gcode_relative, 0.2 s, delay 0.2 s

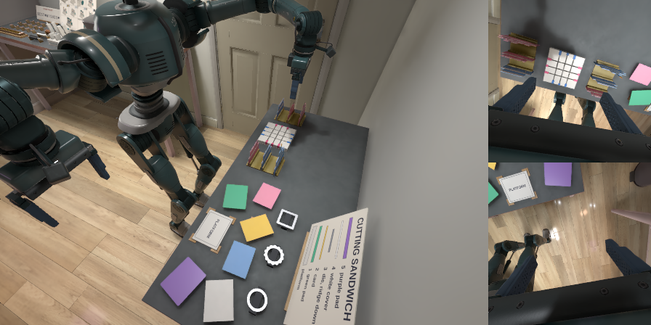R 281 -505 1131, 0 0 -100, 0 -100 0, 110. L 533 173 1074, 0 0 -100, 7 -100 0, 103. Base. Camera 683 -597 1513, -28 60 -75, 90 43 0

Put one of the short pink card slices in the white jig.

T2 G91 G1 X-8.8 Y-16.9 Z-15.3 A0.1 B-0.1 C8.4 S49.4
